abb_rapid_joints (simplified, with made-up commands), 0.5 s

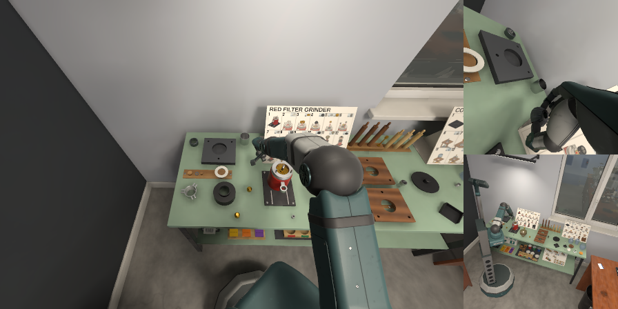R joints -55 55 85 1 -19, 443 552 109, 19 -7 -98, 34 94 0, 18, tips 18 23 107, 18 68 108, 6 44 63. Torso joints 719. Base. Head 49 54. Camera -13 229 861, 38 44 -81, 76 -65 0
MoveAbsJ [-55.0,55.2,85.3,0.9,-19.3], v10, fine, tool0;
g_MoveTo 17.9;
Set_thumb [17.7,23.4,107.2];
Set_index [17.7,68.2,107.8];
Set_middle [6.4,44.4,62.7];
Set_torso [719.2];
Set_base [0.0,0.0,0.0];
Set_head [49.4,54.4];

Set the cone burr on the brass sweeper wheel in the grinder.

MoveAbsJ [-50.8,41.5,100.3,-0.5,-19.3], v200, fine, tool0;
g_MoveTo 2.8;
Set_thumb [18.9,43.4,98.4];
Set_index [21.0,48.6,97.5];
Set_middle [6.4,44.4,62.6];
